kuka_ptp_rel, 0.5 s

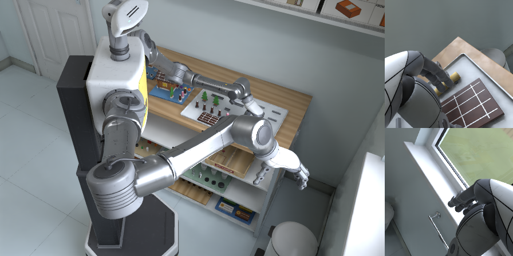R joints 78 108 -66 128 86 -61 46, 543 -444 495, 0 0 -100, 100 0 0, 104, tips 9 -10 133, 25 112 135, 7 113 135, -11 113 131. L joints 23 36 -29 93 47 -57 -7, 654 250 47, 1 -1 -100, -78 62 -2, 65, tips 12 -11 134, 25 -91 135, 6 -92 135, -11 -44 72. Torso joints 842. Base. Camera 251 -1039 1265, 5 72 -69, 100 -3 4

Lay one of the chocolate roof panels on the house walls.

L: PTP_REL {A1 -0.03, A2 -1.19, A3 -0.99, A4 -3.43, A5 -0.28, A6 2.13, A7 -1.65}
L: GRIP(64.8)
